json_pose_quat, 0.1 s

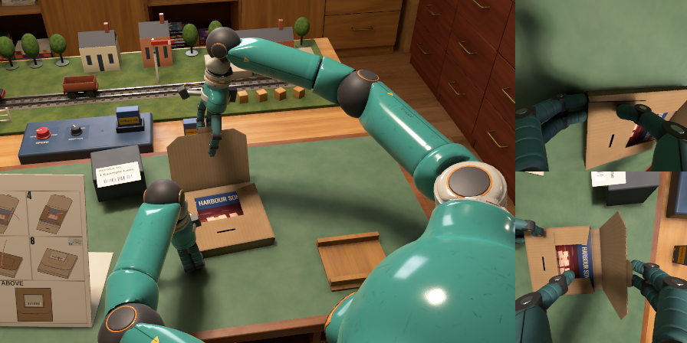R 665 -303 159, 13 15 -98, 74 -67 0, 78, tips 0 -47 145, 12 49 147, -12 48 146. L 573 -108 15, 8 -33 -94, 75 -60 27, 36, tips 0 27 127, 12 -26 130, -12 -26 130. Base. Camera 7 483 920, 42 -64 -65, -83 -55 0
{"right": {"position": [0.665, -0.303, 0.159], "rotation": [0.041, -0.910, -0.403, -0.088], "gripper": 0.078, "thumb": [0.000, -0.047, 0.145], "index": [0.012, 0.049, 0.147], "middle": [-0.012, 0.048, 0.146]}, "left": {"position": [0.573, -0.108, 0.015], "rotation": [0.168, 0.895, 0.413, -0.032], "gripper": 0.036, "thumb": [0.000, 0.027, 0.127], "index": [0.012, -0.026, 0.130], "middle": [-0.012, -0.026, 0.130]}, "base": [0.000, 0.000, 0.000]}

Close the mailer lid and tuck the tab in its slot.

{"right": {"position": [0.663, -0.300, 0.159], "rotation": [0.035, -0.910, -0.403, -0.090], "gripper": 0.037, "thumb": [0.000, -0.018, 0.141], "index": [0.012, 0.027, 0.146], "middle": [-0.012, 0.026, 0.145]}, "left": {"position": [0.572, -0.108, 0.008], "rotation": [0.163, 0.895, 0.414, -0.036], "gripper": 0.021, "thumb": [0.000, 0.026, 0.128], "index": [0.012, -0.024, 0.130], "middle": [-0.012, -0.023, 0.129]}}
